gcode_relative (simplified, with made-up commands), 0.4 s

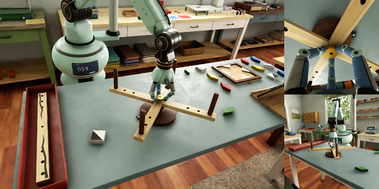R 510 244 875, 0 0 -100, -72 -70 0, 28, tips 0 -23 146, 18 10 146, -19 11 146. Base. Camera 1099 -121 1371, -74 35 -58, 39 92 6

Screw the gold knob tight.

G91 G1 X-1.0 Y0.2 Z0.8 A0.0 B0.0 C2.7 S35.4
M100 (thumb) 0.0 -16.8 5.3
M100 (index) 18.7 11.6 8.4
M100 (middle) -19.4 11.7 8.5
